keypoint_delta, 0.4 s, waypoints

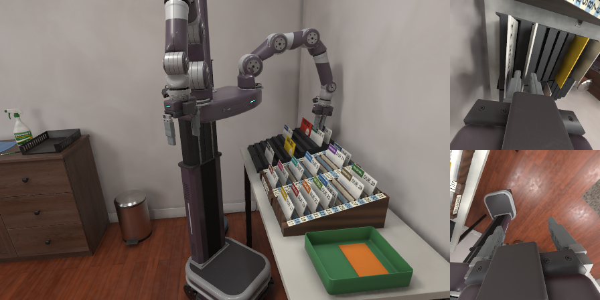R -145 277 834, 0 100 0, -64 0 -77, 94. L 492 467 1453, -18 98 -2, -98 -18 -6, 20. Base. Camera 671, -2 37 93, 100 5 0

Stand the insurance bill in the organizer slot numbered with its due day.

R500500500501500500501500500 L495517500502500499502500499
